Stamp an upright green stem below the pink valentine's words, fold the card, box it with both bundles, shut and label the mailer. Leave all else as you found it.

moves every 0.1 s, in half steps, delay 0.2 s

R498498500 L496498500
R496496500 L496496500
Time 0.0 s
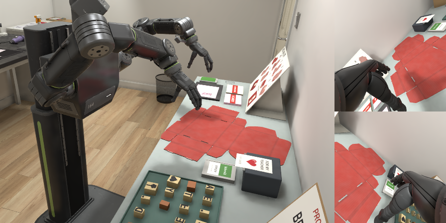C526 R525608493500600500591500458081t513490603i518589604m503590605r489590602l476588586e455543447 L544602578500600500409500542081t513510603i518411604m503410605r489410602l476412586e474573643

R496490500e502492500 L498488500e502492500
R496478498e502480500 L498478500e502480500
R498466498e502468500 L498466498e502466500
R498456500e502456502 L496454498e502456500
R498444500e500450502 L496444498e502450500
R496434500e498446500 L496434500e504448498
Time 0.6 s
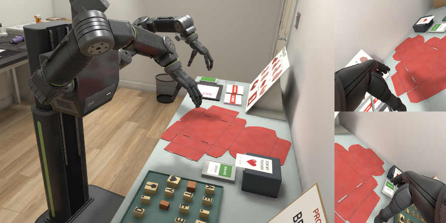C526 R525606493500600500591500458081t513490603i518589604m503590605r489590602l476588586e455540447 L544599578500600500409500542081t513510603i518411604m503410605r489410602l476412586e474570643

R496436500e498446500 L498436500e504448498
R496442498e500448500 L498440500e504448500
R498446498e502448500 L498444500e502448500
R498446500e502446500 L498444500e502448500
R498444500e502446502 L496444500e502446500
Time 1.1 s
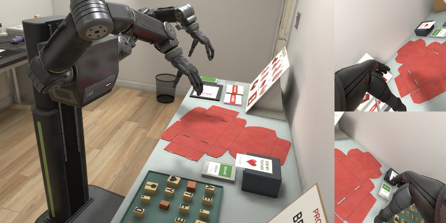C526 R525594493500600500591500458081t513490603i518589604m503590605r489590602l476588586e455530447 L544587578500600500409500542081t513510603i518411604m503410605r489410602l476412586e475559643

R496444500e502446502 L496446498e502446500
R496444500e502446500 L496444498e502446500
R496442498e502446500 L496442498e502444500
R498444498e502446500 L498444500e502444500
R498444498e502446502 L498442500e502446500
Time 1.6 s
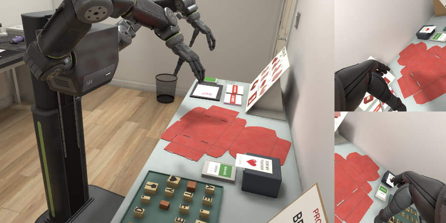C526 R525582493500600500591500458081t513490603i518589604m503590605r489590602l476588586e455518447 L544576577500600500409500542081t513510603i518411604m503410605r489410602l476412586e475548643

R498446500e502446502 L498444500e502446500
R496444500e502446502 L496444500e502446500
R496444500e502446500 L496444500e500446500
R496444500e502446500 L496444500e502446500
R496442500e502446500 L496442498e502446500
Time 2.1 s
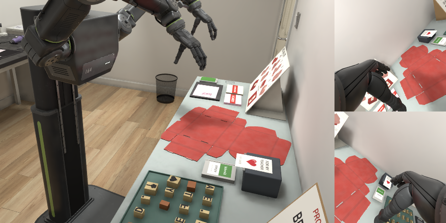C526 R525571493500600500591500458081t513490603i518589604m503590605r489590602l476588586e455507447 L544564578500600500409500542081t513510603i518411604m503410605r489410602l476412586e475537643

R498444498e502446500 L496444498e502446500
R498442498e502446502 L496442498e502446500
R496444498e502446502 L496444500e502446500
R496444500e502446502 L496444500e502446500
R496446500e502446500 L496444500e500446500
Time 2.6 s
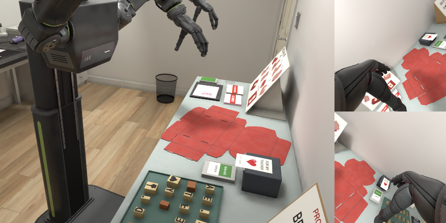C526 R525559493500600500591500458081t513490603i518589604m503590605r489590602l476588586e455495447 L544553577500600500409500542081t513510603i518411604m503410605r489410602l476412586e475525643

R496450500e504448500 L496450500e500446500
R496460500e506452501 L498458500e500448500
R496470498e504464502 L498470498e500462500
Re504480502
hold
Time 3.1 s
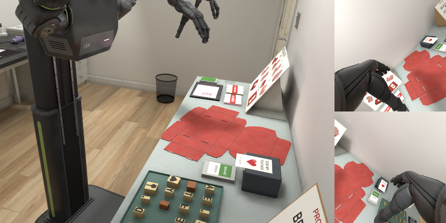C526 R525549493500600500591500458081t513490603i518589604m503590605r489590602l476588586e455484447 L544543578500600500409500542081t513510603i518411604m503410605r489410602l476412586e475514643

L496494500
L496496500
hold
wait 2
R498498500 L506504499498500500500
L520516500496500500500e522528500
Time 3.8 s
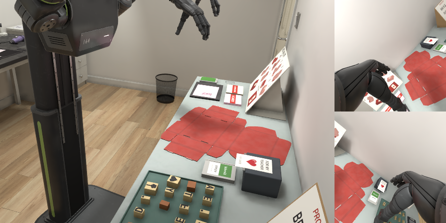C526 R525547493500600500591500458081t513490603i518589604m503590605r489590602l476588586e455482447 L544541578500600500409500542081t513510603i518411604m503410605r489410602l476412586e474511643

L542534500494500499500e540554500
L563556495492502501500e559578495
L581580487490502501500e573600486
L593610474490504503500
L596638454493504505500
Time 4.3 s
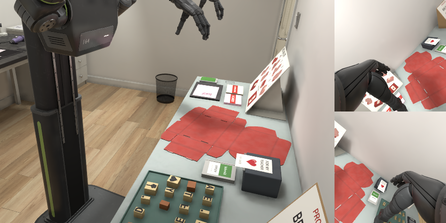C526 R525547493500600500591500458081t513490603i518589604m503590605r489590602l476588586e455482447 L550545578499600497409501542081t513510603i518411604m503410605r489410602l476412586e480518643

L591666428497508506500e596646430
L579686399503512506500e597646406
L560698371509518507500
L536698347516522505500
L511688328520528504500
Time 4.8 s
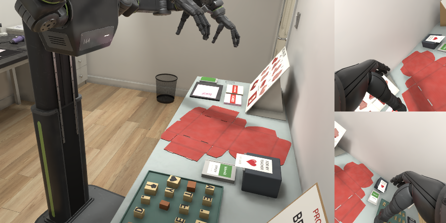C526 R525547493500600500591500458081t513490603i518589604m503590605r489590602l476588586e455482447 L570574568494599492411498546081t513510603i518411604m503410605r489410602l476412586e498545633

L488670322522530500500
L471644325522532496500
L462616340521532494500
L458588364517530491500
L461562392515524491500
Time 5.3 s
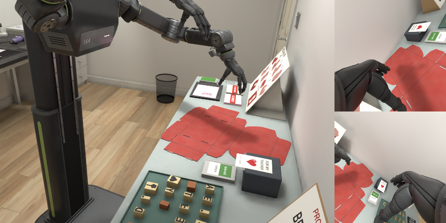C526 R525547493500600500591500458081t513490603i518589604m503590605r489590602l476588586e455482447 L574612536489599506422488561081t513510603i518411604m503410605r489410602l476412586e512569605

L470538427509516493500
L483518460
L491506483502504498500
hold
hold
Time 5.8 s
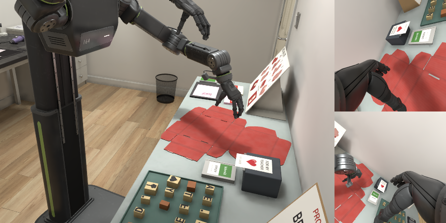C526 R525547493500600500591500458081t513490603i518589604m503590605r489590602l476588586e455482448 L568625515495598517431484571081t513510603i518411604m503410605r489410602l476412586e514576588

hold
hold
hold
L496496500
L494496499
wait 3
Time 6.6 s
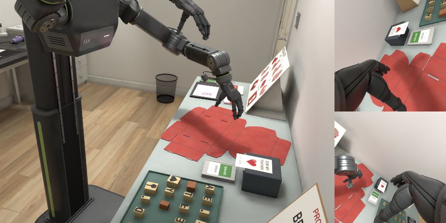C526 R525547493500600500591500458081t513490603i518589604m503590605r489590602l476588586e455482447 L568625514495598517432484571081t513510603i518411604m503410605r489410602l476412586e514576587

hold
R496502504504502500500
R493512513518504504500
R487526533541512508500e508522479
R481538555569522516500e511534465
R475540578598536525500e514550453 L498498498
R473532596625554535500e515568439
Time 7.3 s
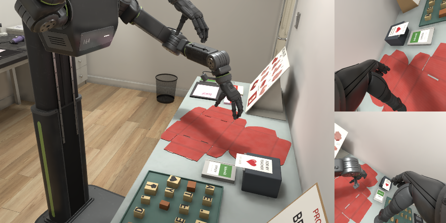C526 R524550497497599513589509455081t513490603i518589604m503590605r489590602l476588586e456483446 L567625515495598517432484571081t513510603i518411604m503410605r489410602l476412586e514576587

R479510605650574547500e514586427
R496482596671594565500e509602418
R520454564685614583500e502618414
R555438513698632604500e492634413
R587446443706646623500
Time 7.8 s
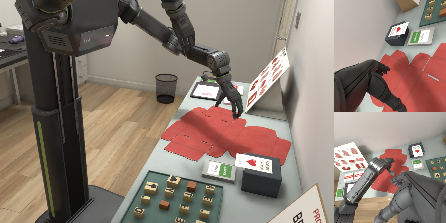C526 R521552520500543590552577464081t513490603i518589604m503590605r489590602l476588586e459496435 L568625514495598517432484571081t513510603i518411604m503410605r489410602l476412586e514576587

R610486365711654637500
R611550293714662645500
R583630242714668647500
R531706218708674645500e421644445
R462762224697680636500e412628456
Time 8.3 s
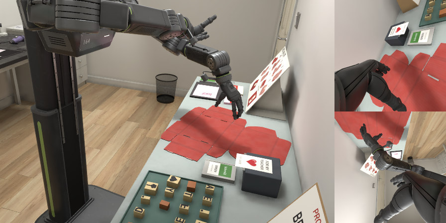C526 R543545499591473530491560580081t513490603i518589604m503590605r489590602l476588586e454523418 L568625514495598517432484571081t513510603i518411604m503410605r489410602l476412586e514576587

R401778258680684622500e412608468
R360758311657680604500e423590481
R347716364629668586500e439570491
R355668409602652567500e454554496
R375626441580632551500e468542501
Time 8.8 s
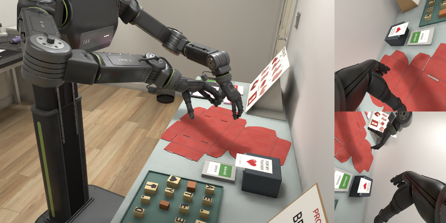C526 R532598446543579456586480547081t513490603i518589604m503590605r489590602l476588586e438549409 L567625514495598518432484571081t513510603i518411604m503410605r489410602l476412586e514576587

R397592463561614539500e478532502
R420566477544592528500
R441544485528570521500
R459528490517546514500
R476514496509526509500
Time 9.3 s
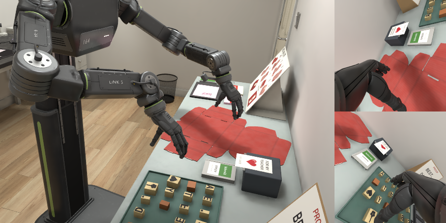C526 R508622436488599493592509461081t513490603i518589604m503590605r489590602l476588586e430557408 L567625514495598518432484571081t513510603i518411604m503410605r489410602l476412586e514576587

hold
hold
hold
hold
hold
hold
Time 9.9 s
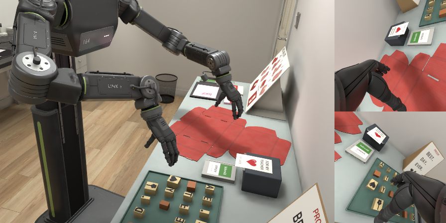C526 R504625436482598501584516448081t513490603i518589604m503590605r489590602l476588586e429559408 L567625514495598518432484571081t513510603i518411604m503410605r489410602l476412586e514576587

R498496502
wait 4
B502506504
B506519512
B510533521
B513545529
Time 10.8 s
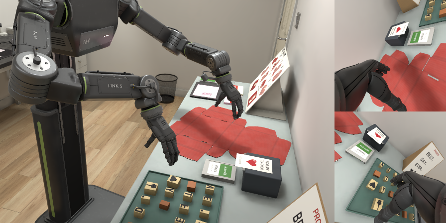C526 R504625436482598501584516448081t513490603i518589604m503590605r489590602l476588586e430559409 L568624515495598518431484571081t513510603i518411604m503410605r489410602l476412586e514576588

B515552533
B516553534
B515548531
B512538525
B507525517
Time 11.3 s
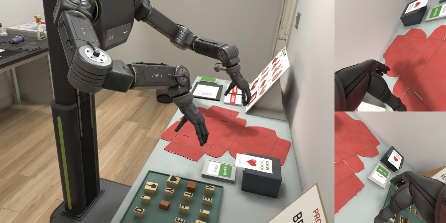C526 R531625467482598498589516457081t513490603i518589604m503590605r489590602l476588586e459559431 L586625552493598517424484563081t513510603i518411604m503410605r489410602l476412586e524576618

B503511507
hold
hold
hold
hold
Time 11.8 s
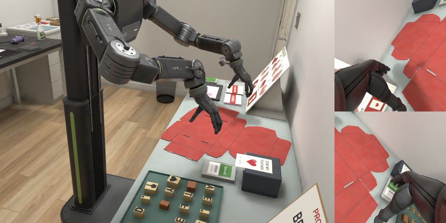C526 R542625482482598498591516462081t513490603i518589604m503590605r489590602l476588586e472559442 L592625570492598516421484559081t513510603i518411604m503410605r489410602l476412586e527576633

hold
hold
hold
hold
hold
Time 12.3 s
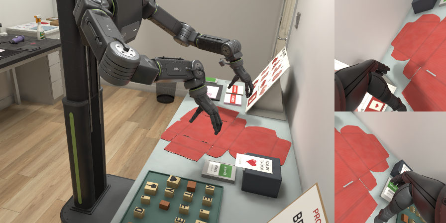C526 R542625482482598498591516462081t513490603i518589604m503590605r489590602l476588586e472559442 L592625569492598516421484559081t513510603i518411604m503410605r489410602l476412586e527576633

hold
hold
E498501
E481508
E452521
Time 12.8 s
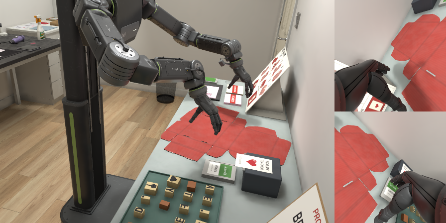C526 R542625481482598498591516462081t513490603i518589604m503590605r489590602l476588586e472559442 L592625569492598517421484559081t513510603i518411604m503410605r489410602l476412586e527576633

E421535
E403544
E404543
E426533
hold
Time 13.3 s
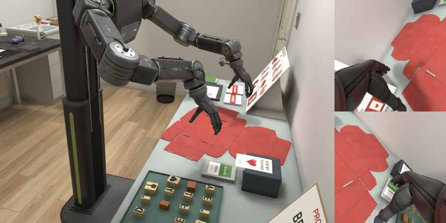C526 R542625481482598498591516462081t513490603i518589604m503590605r489590602l476588586e472559442 L592625569492598517421484559081t513510603i518411604m503410605r489410602l476412586e527576633

hold
hold
hold
hold
hold
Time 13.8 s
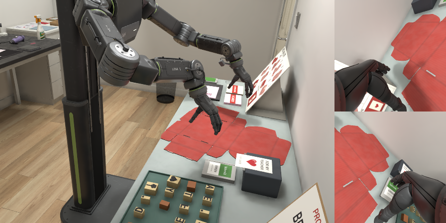C526 R542625481482598498591516462081t513490603i518589604m503590605r489590602l476588586e472559442 L592625569492598517421484559081t513510603i518411604m503410605r489410602l476412586e527576633

hold
R498516501t500505501i500495501m500495500r500495500l500497502 L498516501t500495501i500505501m500505500r500505500l500503502
R498534501t500510501i500490501m500489500r500489500l500492504 L498534501t500490501i500510501m500511500r500511500l500508504
R498548501t500511501i500487501m500488500r500488500l500491504 L499548502t500489501i500513501m500512500r500512500l500509504
R498554501t500512500i500488500m500488500r500488500l501492504 L499554502t500488500i500511500m500512500r500512500l501509504
R498554501t500512500i500489500m500488500r500488500l501492502 L497554503t500489500i500511500m500512500r500512500l501508502
R497554503t500511500i500491500m500489500r500490500l500491502 L497554503t500489500i500509500m500511500r500510500l500509501
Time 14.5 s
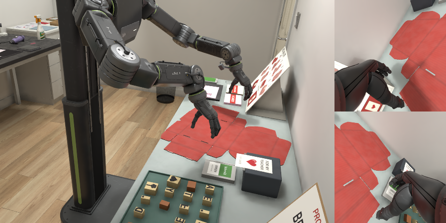C526 R542630481482598498591516462064t513500605i518577606m503578605r490578602l476579590e472561443 L592630569492598516421484559064t513500605i518423606m503422605r490422602l476421590e527577632

R498554501t500511500i500495500m500497500l500492501 L499554502t500489500i500505500m500503500l500507500
R498554501t500501500i500499500m500499500r500499500l500498500 L498554501t500499500i500501500m500501500r500501500l500501500
R498554501t500503500i500497500m500498500r500499500l500498500 L498554501t500497500i500503500m500502500r500501500l500502500
R498552501t501517497i500489498m500493499e509520516 L498552501t501483497i500511499m500507499
R498546501t500500499i500499500m500498500 L498546501t500499500i500501500m500502500
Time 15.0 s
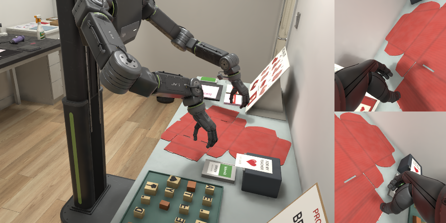C526 R542642481482598498591516462042t513513605i518567606m503568605r490567602l477569592e473566446 L592642569492598517421484559042t513487605i518433606m503432605r490433602l477430592e525581629

R499538502t500495500i500503500 L497538503t500505500m500499500
R499530502 L496530501i500495500
R498522501 L496524501
R498518501 L498518501499500498500
R498516501 L499516502
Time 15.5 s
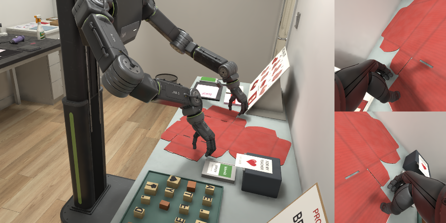C526 R542651481482598498591516462039t513514604i518565605m503565605r490566602l477568592e474570449 L592651569492598517421484559039t513486604i518435605m503434605r490434602l477433592e524584625

R498512501 L498510501
R498506501
hold
hold
R489500505 L489502505
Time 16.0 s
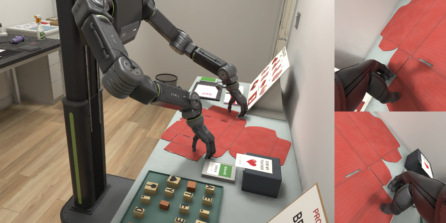C526 R542653481482598498591515462039t513513604i518565605m503565605r490566602l477568592e474572450 L592653569493598516421485559040t513487604i517435605m503434605r490434602l477433592e523585624

R480500510 L478502511i500499500
R473500514500496500500 L460502520501496502500
R469500515500492500500 L442502529501492502500
R467500516501490502500 L431502535501490502500
R466500518501488502500 L427502536501488502500i501501501
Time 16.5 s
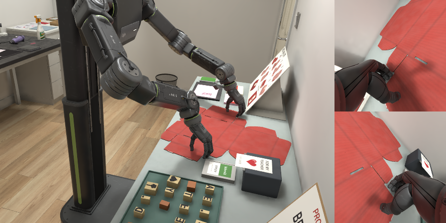C526 R539653483483598497592515463040t513513604i517566605m503565605r490566602l477568592e473572449 L589653571493598516420485559041t513487604i517433605m503434605r490434602l477433592e522585627

R465500516501488502500 L427502536501488502500
R468500518500486500500 L425502536502486501500i501502500e464502556
R468500518500486500500i501499501 L425504536502486501500i501503500
R467500516500486500500e491494492 L425502536502488501500i500503500
R467500516501488502500 L425502534501488502500i500503500
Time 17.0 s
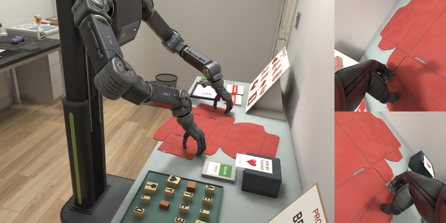C526 R533653486483598496595515471040t513513604i517566605m503565605r490566602l477568592e469572447 L574653578492599515416485551041t513487604i518433606m503434605r490434602l477433592e513587639

R468502518501488502500 L425502534501488502500
R467502516501488502500 L425502534501488502500
R467502516501488502500i500498499 L425502536501488502500
R465502516500486500500 L425502536501486502500
R469496515500488500500 L432496532501488502500
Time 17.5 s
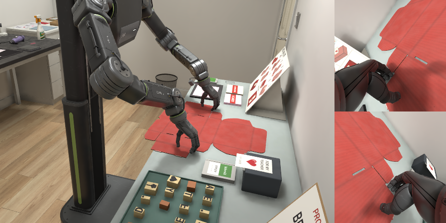C526 R527653489483598495597515480040t513513604i518566606m503565605r490566602l477568592e467571446 L559653584491599514411486544040t513487604i518435605m503434605r490434602l477433592e505587650

R488466508 L460468520501490502500
R508438500500496500500 L490438509i499501500
R514440498i500501500 L506440500i499500500
R510464497 Li500499500
L502486499
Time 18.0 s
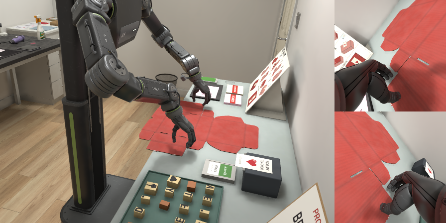C526 R524647491484598494598515486039t513513604i518565605m503565605r490566602l477568592e464569443 L551647589490599513409485538040t513487604i518436605m503434605r490434602l477433592e499585657

R500494500 Li500499500
hold
hold
hold
hold
L500500500
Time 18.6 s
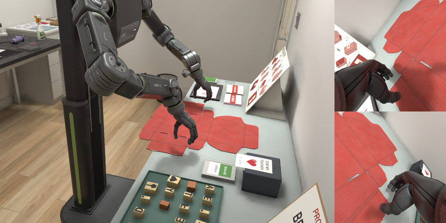C526 R525644491484598494598515486040t513513604i518566605m503565605r490566602l477568592e464567442 L551644588489598514409485538040t513487604i517435605m503434605r490434602l477433592e500583658

L501500502
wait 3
R534486501502502506500 L470498482498506499500t500502500i500497500m500497500r500497500l500497500
R568474499505506511500e554484515 L439498463493512496500t500508500i500491500m500492500r500492500l500494500
R598462499508508514500e574480524 L417500449490518495500t500513500i500486500m500487500r500487500l500490499
R606458498508508514500e579478529 L411500445490518493500t500512500i500488500m500489500r500489500l500492498
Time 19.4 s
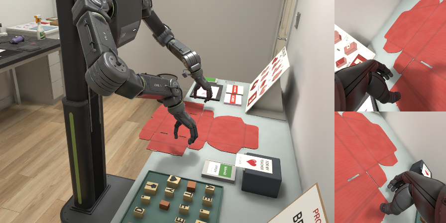C526 R526644491483598494598516486040t513513604i518566605m503565605r490566602l477568592e465567443 L551644588489599514409485538041t513488604i517434605m503433605r490433602l477432592e500584658

R608456498508508514500 L409500443490518495500m500493500
R606456498508508514500 L407500444488518495500l500496499
R606456498508510514500 L407500444488520495500l500498500e470522490
R606458498508510514500 L408500441488520493500e469522486
R608458500508510514500 L414504440488518493500l500499500e469530478
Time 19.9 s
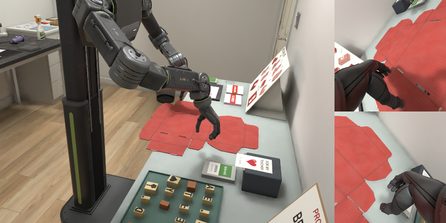C526 R547636490472596501594528481040t513513604i518566605m503565605r490566602l477568592e481563449 L534645577495600508414492550069t513502604i518419606m503420605r490419602l477421590e494588657

R608458500508508514500 L420512434490514495500e467538466
R608458498508508514500 L436526425493510498500
R601460498508508512500 L452536422
R570472498505506509500 L471540442
R535484500 L485534469498500499500
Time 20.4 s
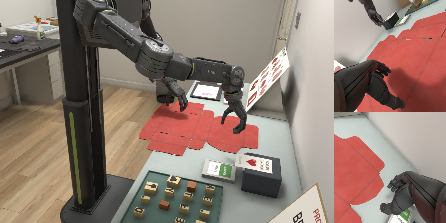C526 R569628491461592509589540478040t513513604i518566605m503565605r490566602l477568592e497560463 L517647563500600501420499560070t513502604i518419606m503419605r490419602l477419590e487595651

L491526490497500488500
L491516498494500479500
L490510501492500473500
L492506502491500469500
L493506504491500469500
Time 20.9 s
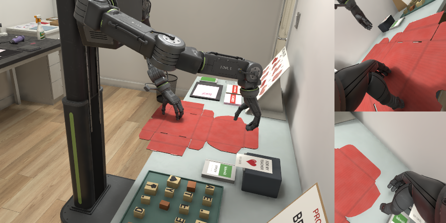C526 R578624491457590512586544476040t513513604i518566605m503565605r490566602l477568592e505558474 L514653556505600499421504561070t513502604i517419606m503419605r490419602l477419590e483600645

L493506504491500469500
hold
L496502501496500487500
hold
hold
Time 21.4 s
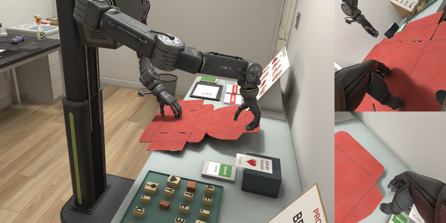C526 R578624491458590512587544476040t513513604i518566605m503565605r490566602l477568592e505558474 L513654556524597493423523560070t513502604i517419606m503419605r490419602l477419590e475600646

hold
hold
R498538501
R496576501
R487594504
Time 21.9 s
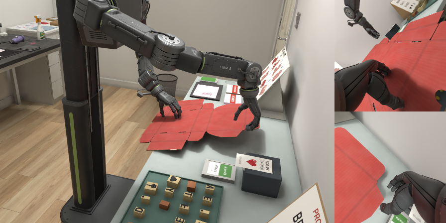C526 R578625491458590512587544476040t513513604i518566605m503565605r490566602l477568592e505558474 L513654556527596493424526560070t513502604i517419606m503419605r490419602l477419590e474600646

R475582507
R462552511
R452524514 L498500501501500502500
R459506510 L502500499503500510500t500500501
L504500499506500519500e532498497
